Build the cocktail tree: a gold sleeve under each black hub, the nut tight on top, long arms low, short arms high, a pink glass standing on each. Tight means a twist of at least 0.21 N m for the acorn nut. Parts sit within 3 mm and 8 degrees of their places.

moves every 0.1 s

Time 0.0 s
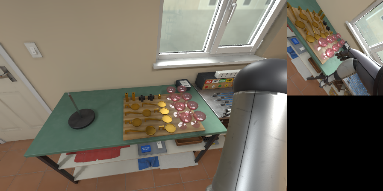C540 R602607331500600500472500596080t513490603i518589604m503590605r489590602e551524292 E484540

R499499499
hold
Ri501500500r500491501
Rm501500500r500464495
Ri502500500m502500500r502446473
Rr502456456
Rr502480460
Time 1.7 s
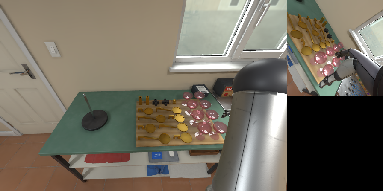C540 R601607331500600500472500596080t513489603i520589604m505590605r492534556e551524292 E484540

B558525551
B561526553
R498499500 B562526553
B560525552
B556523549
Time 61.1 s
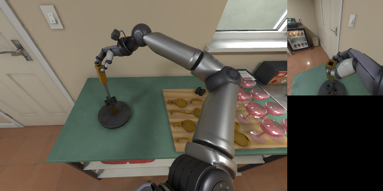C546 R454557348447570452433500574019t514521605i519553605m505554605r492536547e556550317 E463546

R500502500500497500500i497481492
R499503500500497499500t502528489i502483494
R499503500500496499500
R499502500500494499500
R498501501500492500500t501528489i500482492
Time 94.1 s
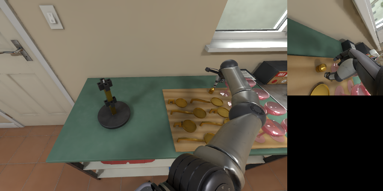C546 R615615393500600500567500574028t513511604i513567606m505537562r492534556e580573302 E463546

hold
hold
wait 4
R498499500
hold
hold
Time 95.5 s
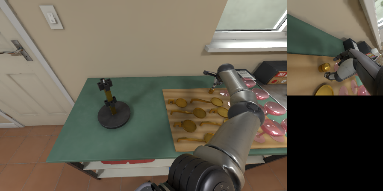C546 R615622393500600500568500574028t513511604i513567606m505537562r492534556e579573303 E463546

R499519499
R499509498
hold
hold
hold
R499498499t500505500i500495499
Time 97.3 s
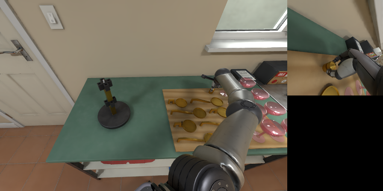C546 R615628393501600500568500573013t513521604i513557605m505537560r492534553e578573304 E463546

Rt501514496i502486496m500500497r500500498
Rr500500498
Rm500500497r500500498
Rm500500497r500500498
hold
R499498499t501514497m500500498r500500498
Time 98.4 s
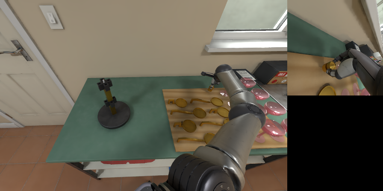C546 R610621394501600500560500580013t513521604i513557605m505538553r492535548e580575301 E463546

R445467503500472500500r500501499
R439467501500469500500
R436468499500468500500
R434470497500468500500
R433471494500468501500
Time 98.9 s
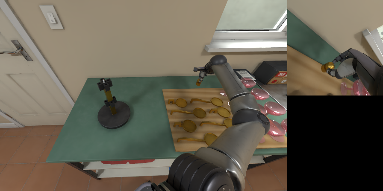C546 R584607395501600501519499598011t513522604i513555605m505538553r492536547e583577298 E463546

R433472492500468501500
R433472490500469501500
R433474488500469500500
R433474487500469500500
R432474485499469501500
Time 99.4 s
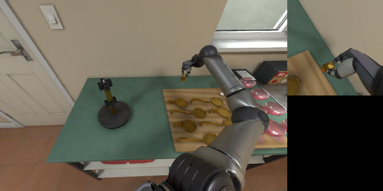C546 R555595391501600502472499596011t513522604i513555605m505538553r492536547e582575300 E463546

R432474484499470501500
R433475482499470501500
R433475481500470500500t501514496i502486496
R433475479500470500500
R433476478500470500500
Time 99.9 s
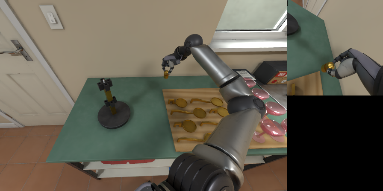C546 R526584383501600502432499573011t513522604i513555605m505538553r492536547e576566306 E463546

R434476477499470501500
R435476477499470501500
R436476476499470501500
R436476475500470500500
R436476474500470500500
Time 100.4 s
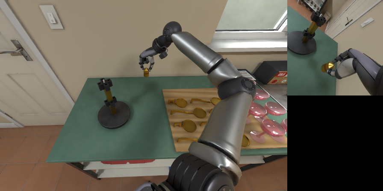C546 R497574373500600501406500535011t513523604i513555605m505538553r492536547e565554313 E463546

R436476473500470500500e460478516
R437476472500470501500
R438477472500470501500
R440477472500470501500
R444479473500472500500
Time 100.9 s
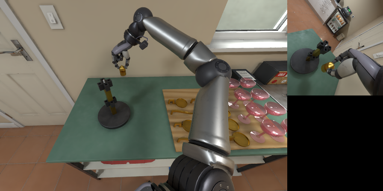C546 R470563361499600501401499489011t513523604i513555605m505538553r492536547e545544319 E463546

R455485477500477500500
R468490482500484500500
R483495489500491500500
R493497494
hold
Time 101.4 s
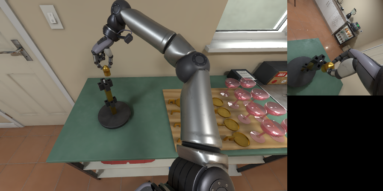C546 R457559354500600500406500466011t513523604i513555605m505538553r492536547e532540320 E463546

R499499498
hold
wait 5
R501499499
hold
hold
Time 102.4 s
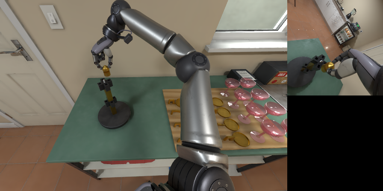C546 R457559354499600500406500466011t513523604i513555605m505538553r492536547e532540320 E463546

R500499498
hold
hold
R495500491
R491502485500500501500
R489504481e505504501
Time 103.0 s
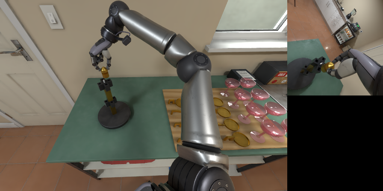C546 R455560351499600500406499466011t513523604i513555605m505538553r492536547e533540320 E463546

R491505483
R494504489
R497502494
hold
hold
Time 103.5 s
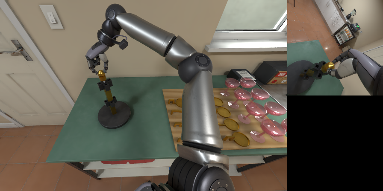C546 R453561348499600500406499466011t513522604i513555605m505538553r492536547e534541321 E463546

hold
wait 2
R499501499499499500500
R498503499498500500500
R498504499497500500500
R498506499
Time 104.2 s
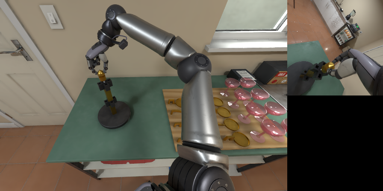C546 R453561348498600498406498466011t513522604i513555605m505538553r492536547e533541321 E463546

R499507499
R499499499500500500500
R499499500
hold
hold
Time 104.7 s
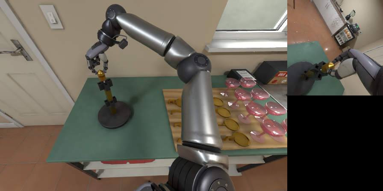C546 R453561347498600498406498466011t512522604i513555605m505538553r492536547e533541321 E463546

hold
hold
hold
R499500498
R499501498
hold
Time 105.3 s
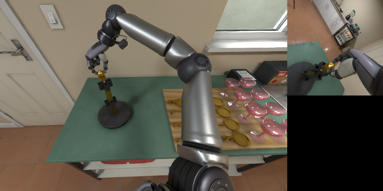C546 R453561347498600498406497466011t512522604i513555605m505538553r492536547e533541321 E463546

R498501499
R499501500
R499501501
R501501500
hold
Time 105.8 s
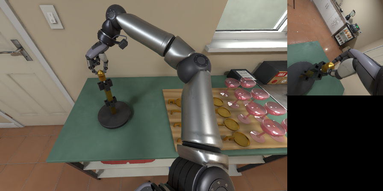C546 R453561348498600498406497466011t512522604i513555605m505538553r492536547e533541321 E463546

R500501497
hold
hold
R499501500
hold
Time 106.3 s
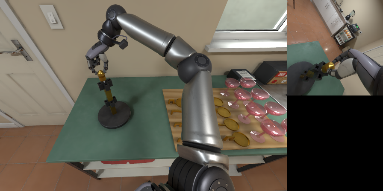C546 R453561347498600498406497466011t512522604i513555605m505538553r492536547e533541321 E463546

hold
hold
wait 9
R499502499
R499503499499500500500
R500505499
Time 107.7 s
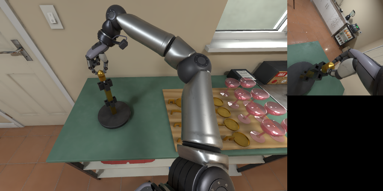C546 R453561348498600498406497466011t512522604i513555605m505538553r492536547e533541321 E463546

R500506500
R499508500
R499499500
hold
hold
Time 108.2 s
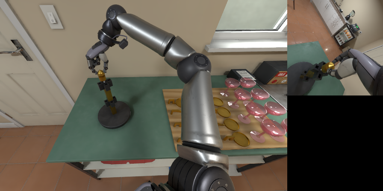C546 R453561348498600497406497466011t512522604i513555605m505538553r492536547e533541321 E463546

hold
hold
hold
hold
R500501498
hold
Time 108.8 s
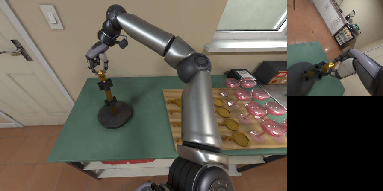C546 R453561348498600497406497466011t512522604i513555605m505538553r492536547e533541321 E463546

R499501498
R498501499
R498501500
R499501501
R500501500
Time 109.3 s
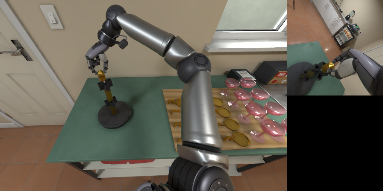C546 R453561348498600497406497466011t512522604i513555605m505538553r492536547e533541321 E463546

R501501499
R501501498
R500501497
R499501498
R499501500
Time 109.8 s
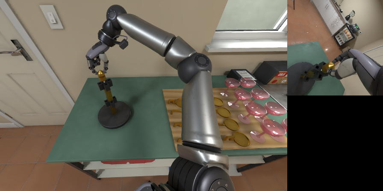C546 R453561347498600497406497466011t512522604i513555605m505538553r492536547e533541321 E463546

hold
hold
R499501499
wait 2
R499500499
R499501499
hold
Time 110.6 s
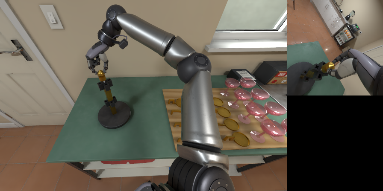C546 R453561348498600497406497466011t512522604i513555605m505538553r492536547e533541321 E463546

hold
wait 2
Rt503514496i502487496
hold
hold
R500502499
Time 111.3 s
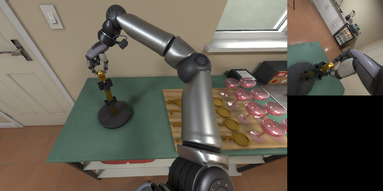C546 R453561348498600497406497466011t513523604i513555605m505538553r492536547e533541321 E463546

R500503499
R500504499
R500506499
R500507500
R499499500500500500500
